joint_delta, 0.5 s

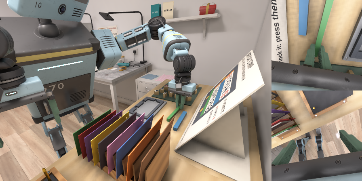R joints 133 43 -84 123 105 -97 82, 406 -158 162, -1 0 -100, 0 -100 0, 110. L joints -23 126 32 101 107 -60 -50, 502 389 20, -1 -1 -100, -99 -14 1, 11. Torso joints 341. Base. Camera 785 -124 366, -70 59 -41, 67 74 -7

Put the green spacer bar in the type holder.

R500500500501500500501500 L560475487563489472543489 B500500500
